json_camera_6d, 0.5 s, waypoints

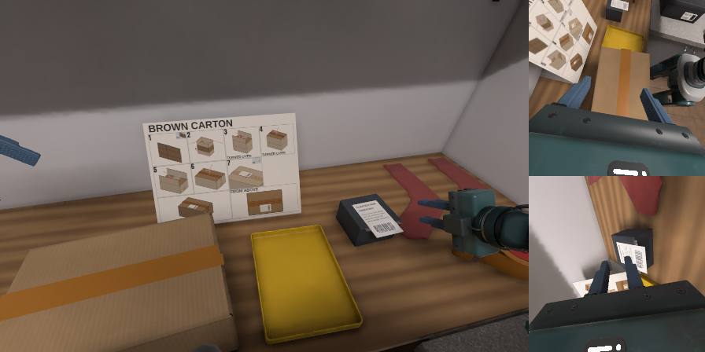R 354 77 527, -21 -4 98, 14 99 7, 27. L -341 2 322, 69 46 56, 21 61 -76, 88. Base. Head -12 38. Camera 551, 0 -79 -62
{"right": {"position": [0.354, 0.077, 0.527], "rotation": [0.968, -0.153, 0.200, 0.141, 0.987, 0.070], "gripper": 0.027}, "left": {"position": [-0.341, 0.002, 0.322], "rotation": [0.690, -0.645, -0.330, 0.206, 0.612, -0.763], "gripper": 0.088}, "base": [0.000, 0.000, 0.000], "head": [-0.211, 0.664]}

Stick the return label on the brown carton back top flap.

{"right": {"position": [0.355, 0.077, 0.527], "rotation": [0.968, -0.152, 0.200, 0.141, 0.988, 0.070], "gripper": 0.027}, "left": {"position": [-0.341, 0.002, 0.321], "rotation": [0.689, -0.645, -0.331, 0.207, 0.612, -0.763], "gripper": 0.088}, "base": [-0.024, 0.040, 0.000], "head": [-0.210, 0.664]}
